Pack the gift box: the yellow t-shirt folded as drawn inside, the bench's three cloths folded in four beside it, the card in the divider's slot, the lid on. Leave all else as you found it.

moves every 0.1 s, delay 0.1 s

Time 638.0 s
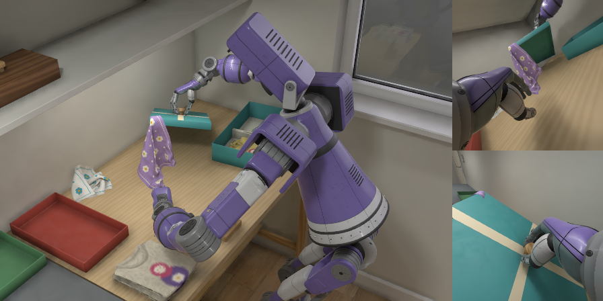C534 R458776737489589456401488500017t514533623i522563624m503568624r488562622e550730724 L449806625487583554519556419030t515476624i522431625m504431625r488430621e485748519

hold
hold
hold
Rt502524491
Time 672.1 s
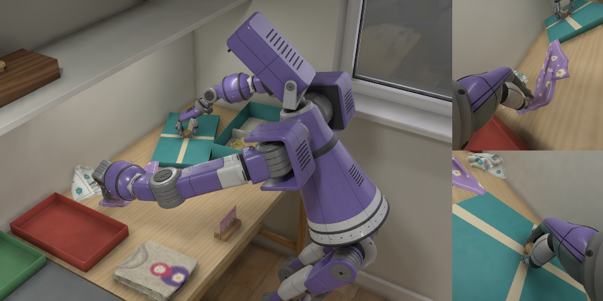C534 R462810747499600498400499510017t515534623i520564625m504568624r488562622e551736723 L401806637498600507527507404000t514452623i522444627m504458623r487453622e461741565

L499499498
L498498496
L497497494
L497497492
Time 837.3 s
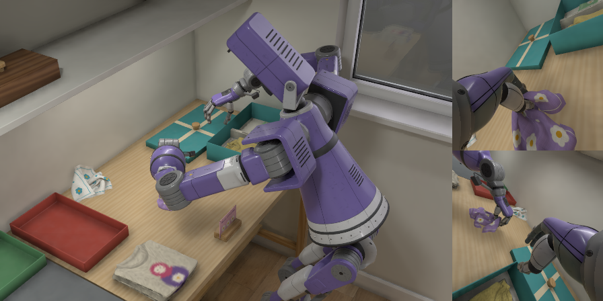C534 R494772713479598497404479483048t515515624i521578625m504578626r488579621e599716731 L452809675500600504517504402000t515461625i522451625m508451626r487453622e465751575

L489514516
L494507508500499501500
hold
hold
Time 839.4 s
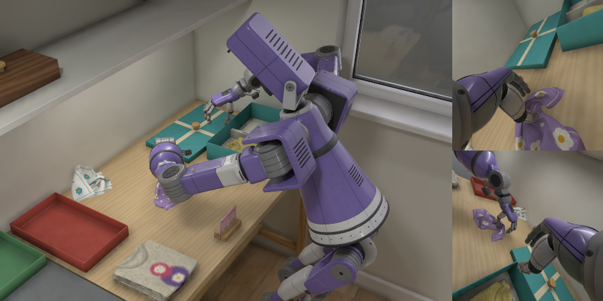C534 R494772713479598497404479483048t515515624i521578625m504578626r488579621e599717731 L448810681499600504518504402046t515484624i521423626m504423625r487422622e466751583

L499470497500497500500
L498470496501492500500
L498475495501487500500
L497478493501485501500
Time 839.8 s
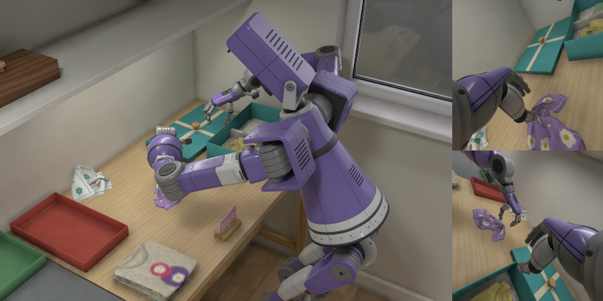C534 R494772713479598497404479483048t515515624i521578625m504578626r488579621e599717731 L447798679499600504525504403046t515484624i521423626m504423625r487422622e463746581

L498479492501484501500e496491491
L498481490501484500500
L498481489501484500500
L498483487501485501500
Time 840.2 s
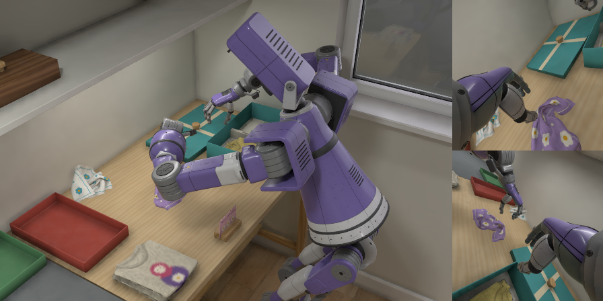C534 R494772713479598497404479483048t515515624i521578625m504578626r488579621e599716731 L446789676497600506547506412046t515484624i521423626m504423625r487422622e462743577

L498485485501485501500
L499487485501485501500
L498488483500484501500
L498491482500485500500
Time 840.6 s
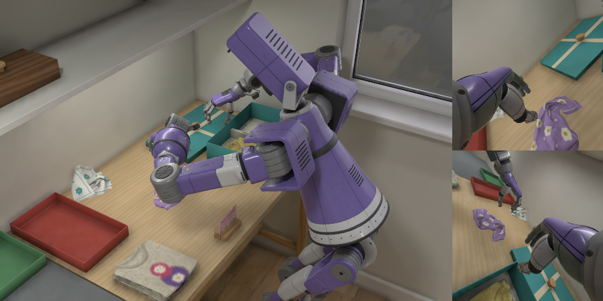C534 R494772712479598497404479483048t515515624i521578625m504578626r488579621e599717731 L445783670494600506565509424046t515484624i521423626m504423625r487422622e461743573

L497492481501485500500
L498494481501486501500
L499497482500487501500
L499499485500490500500
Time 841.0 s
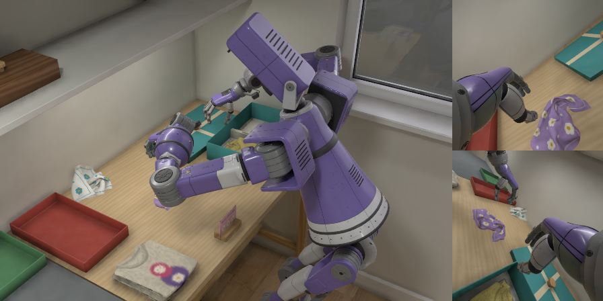C534 R494772712479598497404479483048t515515624i521578625m504578626r488579621e599716731 L445780663492599507578510438046t515484624i521423626m504423625r487422622e461743569

L499499490500493500500e499497495
L499500495500496500500
L499500498
hold
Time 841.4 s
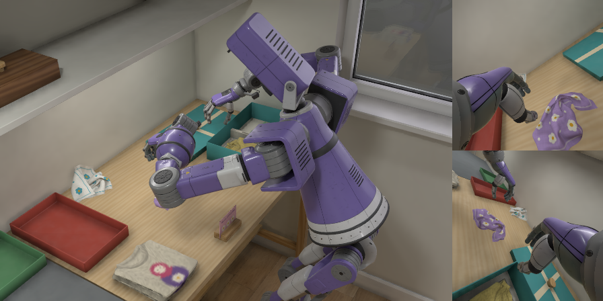C534 R494772712479598497404479483048t515515624i521578625m504578626r488579621e599717731 L444779658491599506584511447046t515484624i521423626m504423625r487422622e461742567

hold
R493502494500501499500t500503500i500497500m500497500r500497500
R485504487500502498500t501504500i500498500m500498500
R477507480500503497500t501510499i500495499m500497499
R472509476500504497500t500502500i500499500m500499500e460494504
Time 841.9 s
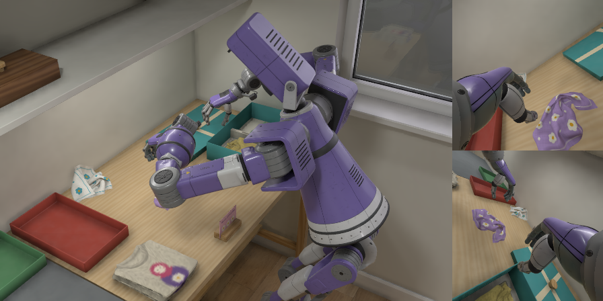C534 R491773710481598497403481485044t515517624i521576625m504576626r488577622e595716731 L444779658491599506584510447046t515484624i521423626m504423625r487422622e461742567

R469513474501504497500t500499500e455498502
R469515474501505496500e452502499
R470518475500505496500e453507496
R472521478501505496500e456509494
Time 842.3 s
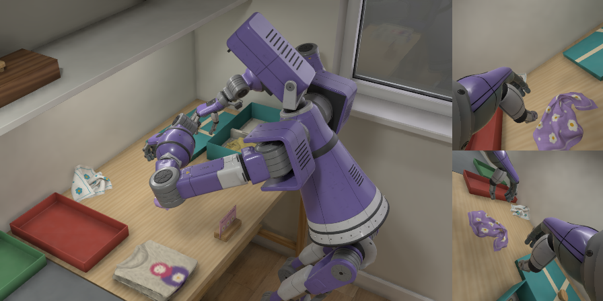C534 R481777701485599498402485489040t515520624i521575625m504575625r488576622e577715732 L444779658491599506584510447046t515484624i521423626m504423625r487422622e461742567

R474523480501504497500e459510492
R475525481500504497500
R476529482500504497500
R477531484500504498500
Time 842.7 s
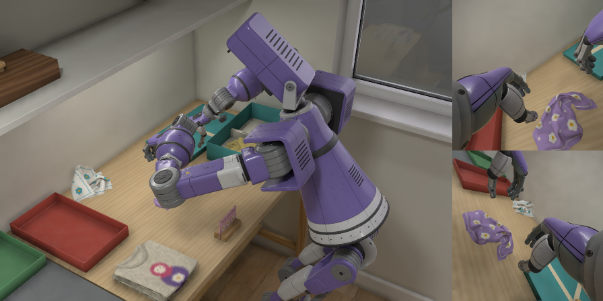C534 R469788691492600499400492497041t515519624i521575625m504575626r488576622e559719729 L444780658491599506584510447046t515484624i521423626m504423625r487422622e461742567

R481533486500504498500
R484530489500503498500
R488525492500502498500
R492519495501502499500e487509491
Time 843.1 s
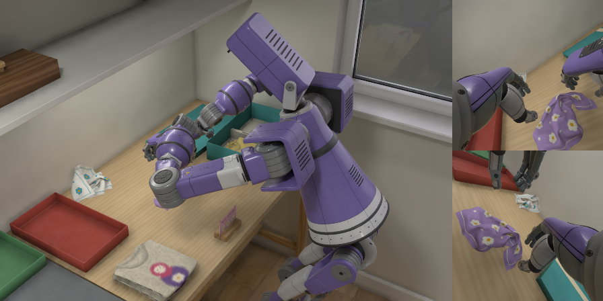C534 R460801685496600500400496502041t515519624i521575625m504575626r488576622e547728723 L444780658491599506584510447046t515484624i521423626m504423625r487422622e461742567

R496510498
hold
R500501500
hold
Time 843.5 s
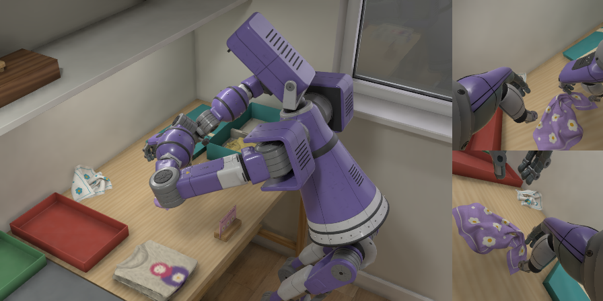C534 R458806684497600501400497504041t515519624i521575625m504575626r488576622e543730721 L444780658491599506584510447046t515484624i521423626m504423625r487422622e461742567

R500504500
R501521500
R502538500
R502531500
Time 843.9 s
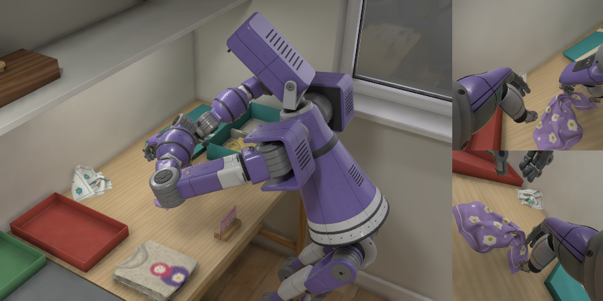C534 R458807684496600501400496504041t515519624i521575625m504575626r488576622e543733720 L444780658491599506584510447046t515484624i521423626m504423625r487422622e461742567

R501513500
hold
hold
Rt500501501i500498500m500497500r500497500
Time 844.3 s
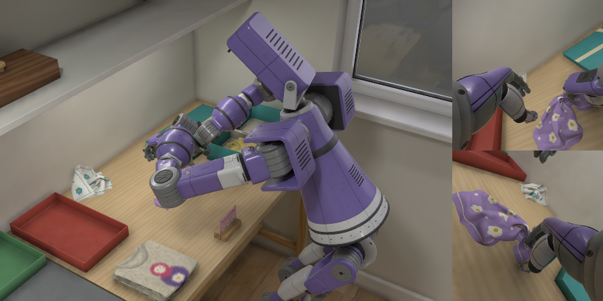C534 R459816684497600500400497504041t515519624i521575625m504575626r488576622e543737719 L444779658491599506584510447046t515484624i521423626m504423625r487422622e461742567

Rt500504501i500495500m500495500r500495500
Rm500494500r500495500
R500503501t500505500i500495500m500494500r500495500
Rt500506500i500495500m500494500r500495500
Rt500507500i500495500m500494500r500495500
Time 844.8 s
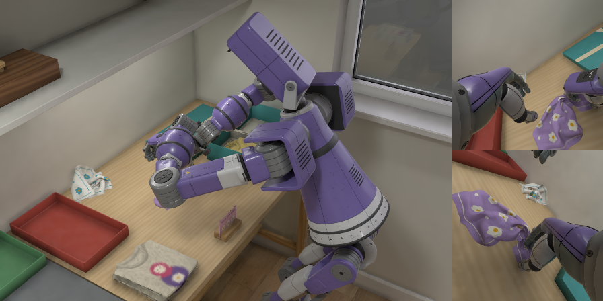C534 R459816684497600500400497504036t514520625i521571625m504570626r488571622e543737719 L444779658491599506584510447046t515484624i521423626m504423625r487422622e461742567

Ri500495500m500494500r500495500
Rt501508499i500495500m500494500r500495500
Rt501509499i500495500m500494500r500495500
Ri500495500m500494500r500495500
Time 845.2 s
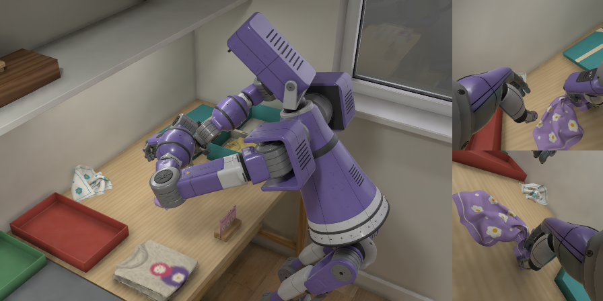C534 R459816684497600500400497504025t514523625i521564625m504561626r488564622e543737719 L444779658491599506584510447046t515484624i521423626m504423625r487422622e461742567

Rt500507500i500495500m500494500r500495500
Rt500506500i500495500m500494500r500495500
Rt500507500i500495500m500494500r500495500
Rt500508499i500494499m500494499r500495500
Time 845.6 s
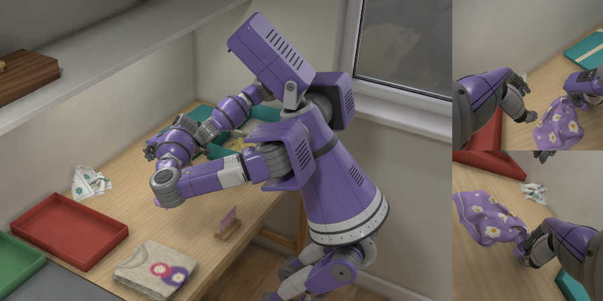C534 R459816684497600500400497504012t515529625i521558626m504554626r488557622e543737719 L444779658491599506584510447046t515484624i521423626m504423625r487422622e461742567

Rt500509499i500494500m500494499r500495500
Ri500495500r500495500
Rt501508499i500494499r500495500
R500503501t501506499i500494498r500496500
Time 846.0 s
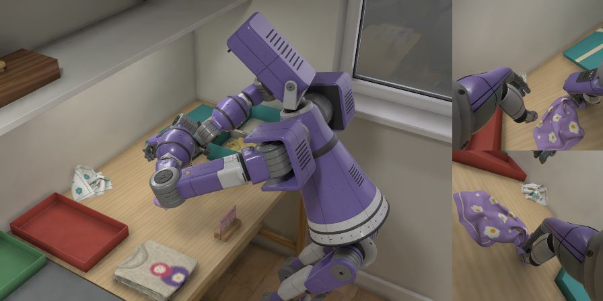C534 R458816684497600500400497504002t514534625i521554626m504548625r488552622e543737719 L444779658491599506584510447046t515484624i521423626m504423625r487422622e461742567

Rt502514495i499491496m501496498
Rt503526489i499485493m501493496
Rt505534483i498480490m501490494
Ri500480491
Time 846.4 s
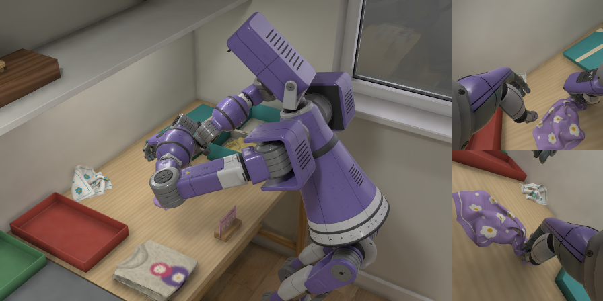C534 R458816684497600500400497504000t514537624i519550625m504547625r487547622e543737719 L444779658491599506584510447046t515484624i521423626m504423625r487422622e461742567

Rt506533484
R500503500
R499503500
hold
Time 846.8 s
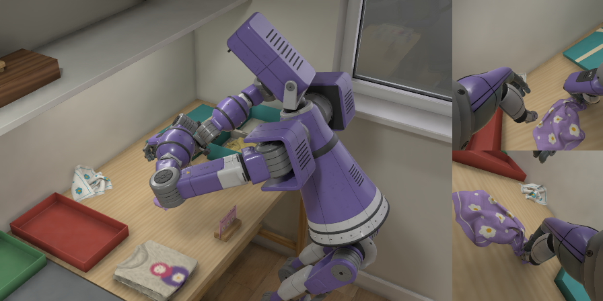C534 R458816684496600501400496504000t515537624i521549625m507548626r488547622e543737719 L444779658491599506584510447046t515484624i521423626m504423625r487422622e461742567

hold
hold
hold
R499503500
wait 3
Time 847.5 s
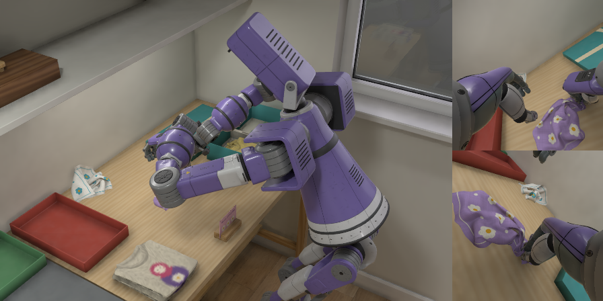C534 R458816684496600501400496504000t515537624i521549625m507548626r488547622e543737718 L444779658491599506584510447046t515484624i521423626m504423625r487422622e461742567

hold
R499503500
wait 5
R501500504500497500500 L501502500500498500500t500499500i500501499m500501500r500501500
R502496508500493500500 L502505499500496500500
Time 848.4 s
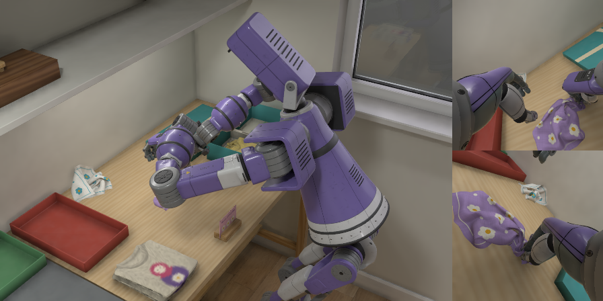C534 R457816684496600501400496503000t515537624i521549625m507548626r488547622e542737718 L444779658491599506585510448046t515484624i521423626m504423625r487422622e461742567

R504492513500489500500e505480508 L505510499499494499500i500501500
R506489516500486500500 L508513499499492499500
R506488517499484499500 L510517500499489499500
R506490518499484499500 L511521500499488498500
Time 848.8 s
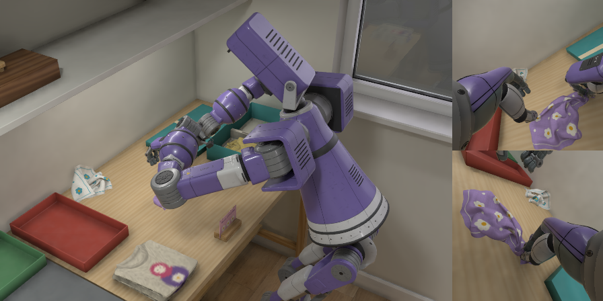C534 R459813689496600500401496486000t515537624i521549625m507548626r488547622e544731721 L446784657492600504589509456044t515483624i521424625m504424625r487423622e462744569

R506492518500485500500e499477502 L513526502499487498500
R506494518500487500500e506491504 L515528503499486498500
R505496514500489500500e509503505 L514525504500488498500
R504498510500491500500e509508504 L511520504500492499500
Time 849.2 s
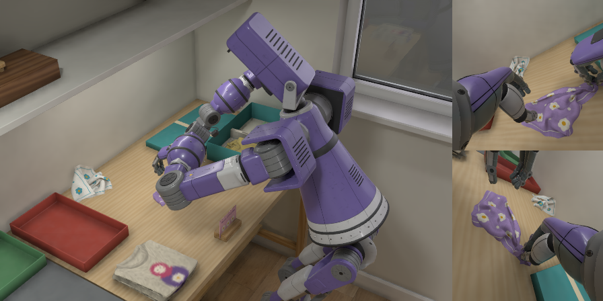C534 R462810697497600499406497467000t515537624i521549625m507548626r488547622e545722722 L452794658495600502596506474044t515483624i521424625m504424625r487423622e465751575

L506512502
R501500501
L500501500500500500500
R500500500 L500500500
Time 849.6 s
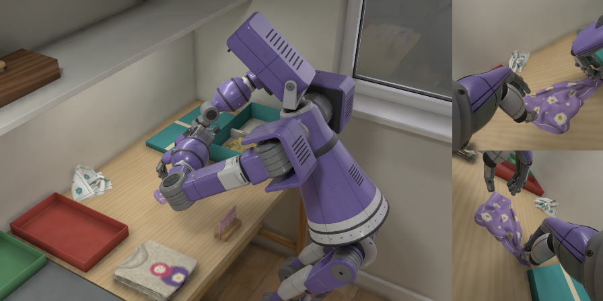C534 R463810698497600499408497461000t515537624i521549625m507548626r488547622e547724723 L454798659495600502598505479044t515483624i521424625m504424625r487423622e467754578

L501500501t500499500i500501500m500501500r500502500
L511504505500498499500t500497500i500502500
L523511510500497499500t500499500i500501500
L529524512499496499500t500497500i500502500
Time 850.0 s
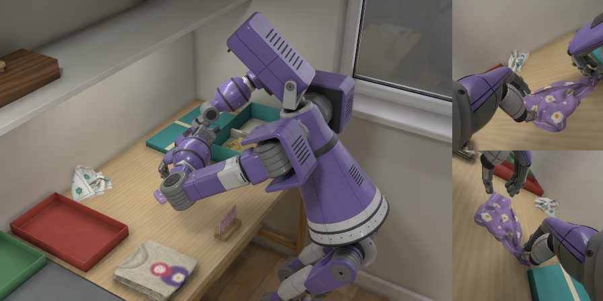C534 R463810698497600499408497461000t515537624i521549625m507548626r488547622e547724723 L456799660495600502598505480042t515482624i521425625m504425625r487424622e468755579

L526537511499495499500t499500500i500499500e515519519
L517539507i500499500
L507532503t500501500i500499500
L502519500
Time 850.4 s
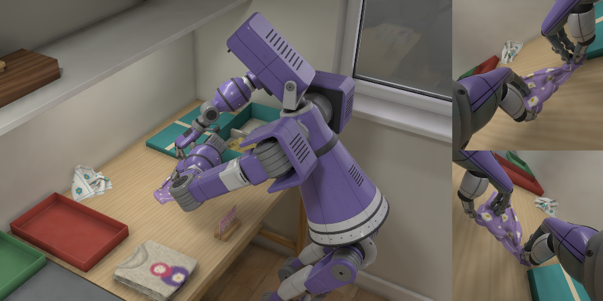C534 R463810698497600499408497461000t515537624i521549625m507548626r488547622e547724724 L466812664497600500599503486041t515481624i521425625m504425625r487424622e473762587

hold
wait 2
L500501500500499500500m500501501
hold
L500501500500500500500t500496500i500505500m500504500r500505500
